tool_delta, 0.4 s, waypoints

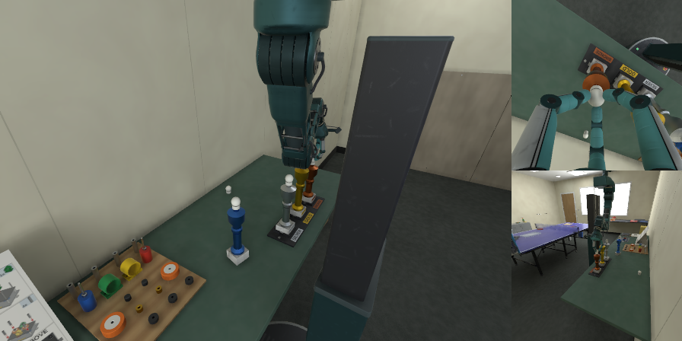R 258 447 982, 0 100 1, -53 0 -85, 23, tips 0 -20 152, 17 10 152, -17 10 152. Base. Camera 697, 0 47 88, 100 -1 0

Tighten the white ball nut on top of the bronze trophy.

R500500511499501568489t500502501i499500500m501500500
